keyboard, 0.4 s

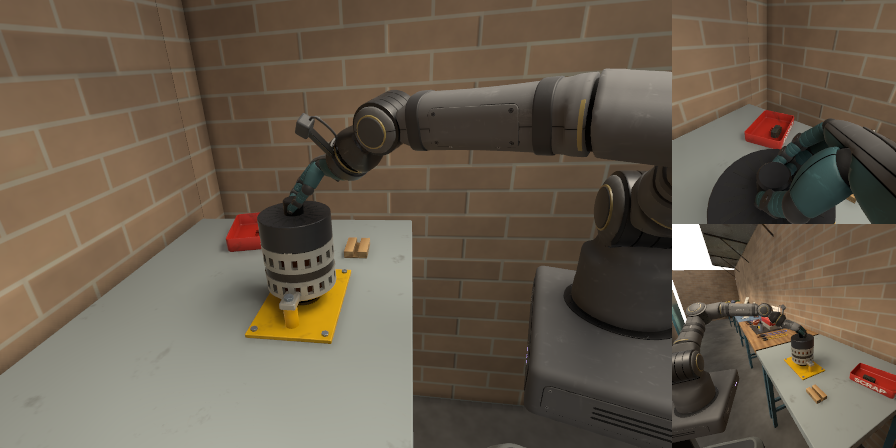R -80 201 566, -66 75 -1, -2 -1 100, 24, tips 15 18 104, 18 55 105, 4 55 105. Camera 390, -3 39 92, 100 7 0

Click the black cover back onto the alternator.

> f3 x15
